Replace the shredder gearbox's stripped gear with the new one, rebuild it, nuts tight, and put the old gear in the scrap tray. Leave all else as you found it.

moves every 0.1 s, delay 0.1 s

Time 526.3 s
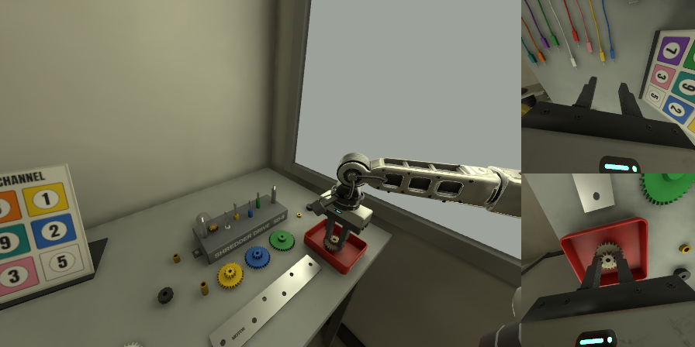C528 R550597333500600500440501580026e610535294 L379559266500600500477500597041e376516195

hold
hold
R500500500
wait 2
R500500500500500500516
hold
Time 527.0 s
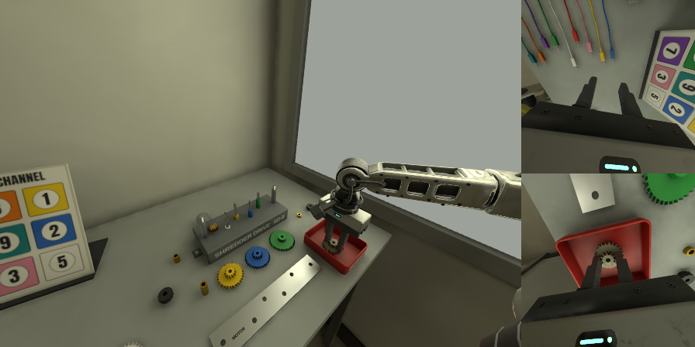C528 R550598333500600500440500580026e610536294 L379559266500600500477500597041e376516195

hold
hold
R500495500
R500486500
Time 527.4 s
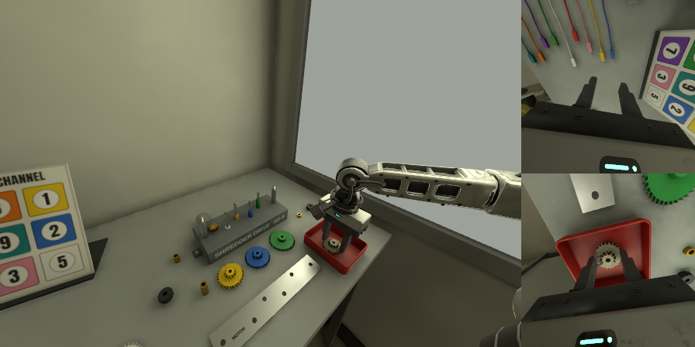C528 R550598333500600500440500580042e610536294 L379559266500600500477500597041e376516195

R494480497
R485478492
R472484486
R460493479e480491524
